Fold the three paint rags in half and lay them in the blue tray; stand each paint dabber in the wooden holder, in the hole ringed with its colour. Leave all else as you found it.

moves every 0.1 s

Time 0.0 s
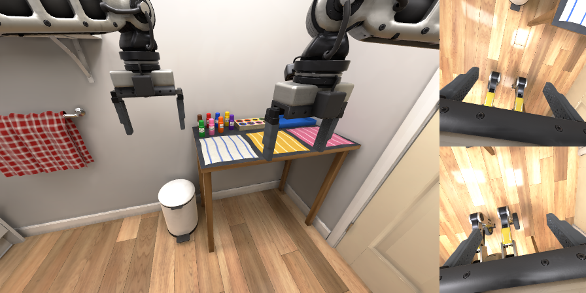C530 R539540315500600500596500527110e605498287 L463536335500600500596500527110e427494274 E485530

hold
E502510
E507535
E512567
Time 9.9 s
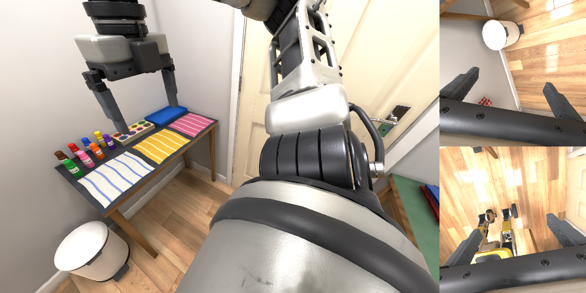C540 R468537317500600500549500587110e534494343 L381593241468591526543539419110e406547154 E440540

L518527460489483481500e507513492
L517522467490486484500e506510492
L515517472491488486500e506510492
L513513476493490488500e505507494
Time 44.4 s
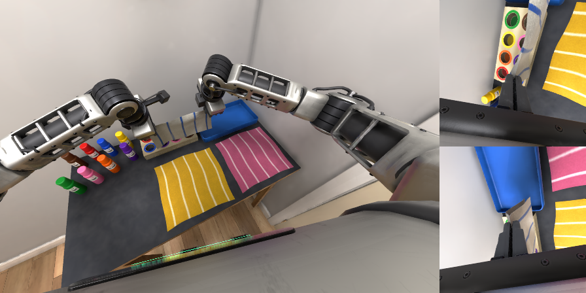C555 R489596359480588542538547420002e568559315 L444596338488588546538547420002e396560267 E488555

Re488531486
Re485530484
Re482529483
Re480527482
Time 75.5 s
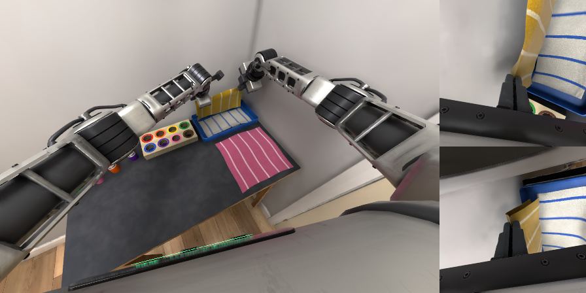C555 R525606410474581552536559427002e570555316 L481606388490580559536558427002e449555294 E488555

R496511507503500501500 L497510506
L498505503501500501500
hold
R500500500
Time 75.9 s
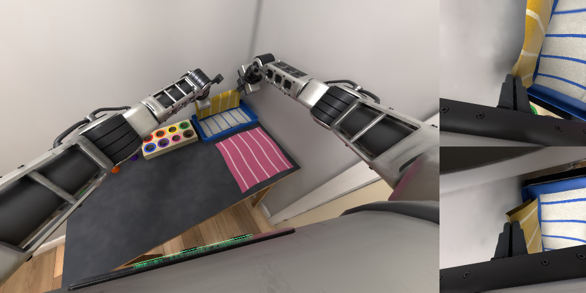C555 R525608411473580554536560428002e568556316 L480608389489579560536560428002e451556293 E488555

hold
hold
hold
hold
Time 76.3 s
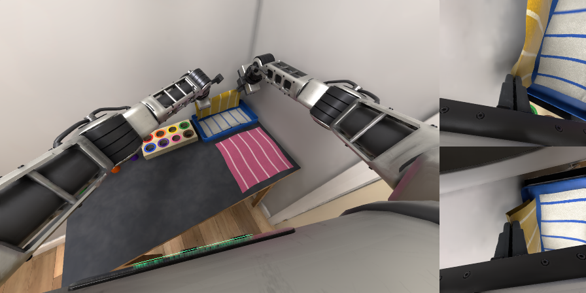C555 R525608411473580554536560428002e568556316 L480608389489579560536560428002e451556293 E488555

hold
hold
hold
hold
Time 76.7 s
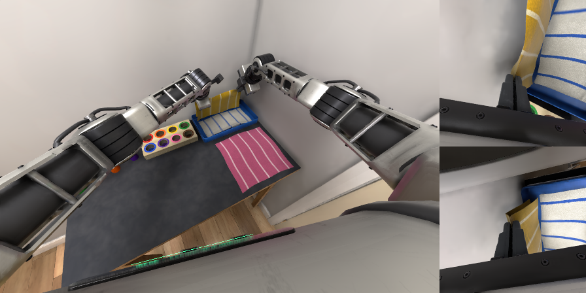C555 R525608411473580554536560428002e568556316 L480608389489579560536560428002e451556293 E488555

hold
hold
hold
hold
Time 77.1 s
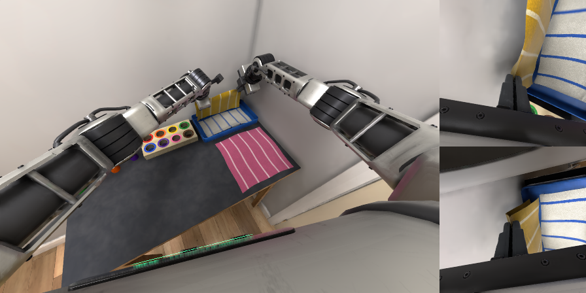C555 R525608411473580554536560428002e568556316 L480608389489579560536560428002e451556293 E488555

hold
hold
hold
Re499504499
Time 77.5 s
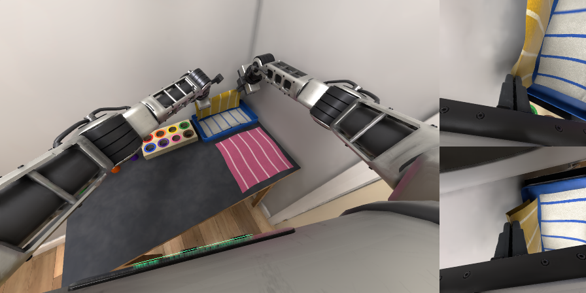C555 R525608411473580554536560428002e568556316 L480608389489579560536560428002e451556293 E488555

Re496508498
Re494510497
Re493510497
Re491511496
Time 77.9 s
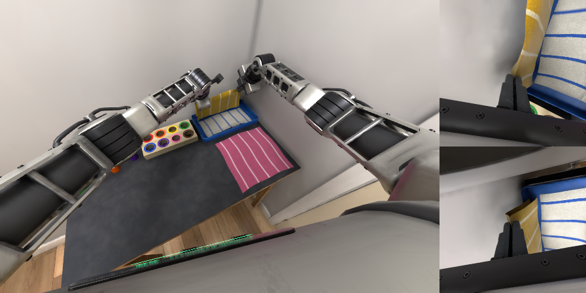C555 R525608411473580554536560428002e566560315 L480608389489579560536560428002e451556294 E488555

Re490511496
Re490510496
Re489510496
Re488508497
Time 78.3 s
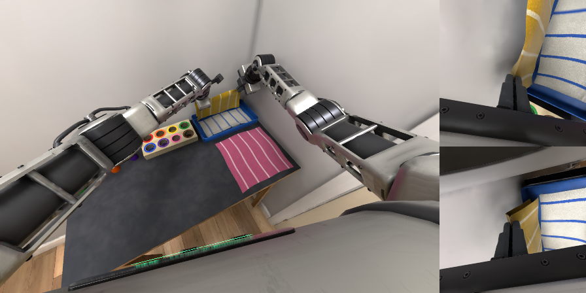C555 R525608411473580554536560428002e561564313 L480608389489579560536560428002e451556293 E488555

Re488507497
Re487506497
Re487506497
hold
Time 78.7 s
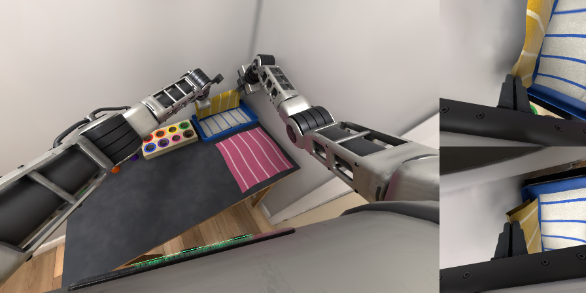C555 R525608411473580554536560428002e556567312 L480608389489579560536560428002e451556293 E488555

hold
hold
R501500499 L501500499
R501501497 L501502498
R502504495499500500500 L503504495
